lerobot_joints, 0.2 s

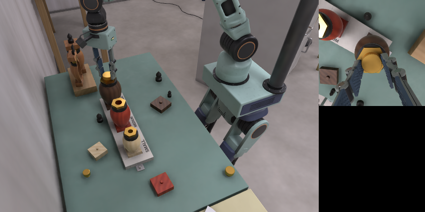R joints 4 24 -16 92 8 65 -68, 513 -140 1090, 0 1 -100, 72 -70 -1, 39. Torso joints 401. Base. Camera 633 652 1673, -28 -65 -70, -92 40 0
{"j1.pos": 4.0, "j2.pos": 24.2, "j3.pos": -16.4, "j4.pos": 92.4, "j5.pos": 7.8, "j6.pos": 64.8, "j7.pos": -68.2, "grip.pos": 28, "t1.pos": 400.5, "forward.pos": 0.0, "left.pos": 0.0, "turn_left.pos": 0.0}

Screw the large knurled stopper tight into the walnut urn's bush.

{"j1.pos": -0.6, "j2.pos": 24.8, "j3.pos": -22.4, "j4.pos": 92.5, "j5.pos": 10.5, "j6.pos": 64.9, "j7.pos": -42.5, "grip.pos": 24, "t1.pos": 400.3, "forward.pos": 0.0, "left.pos": 0.0, "turn_left.pos": 0.0}
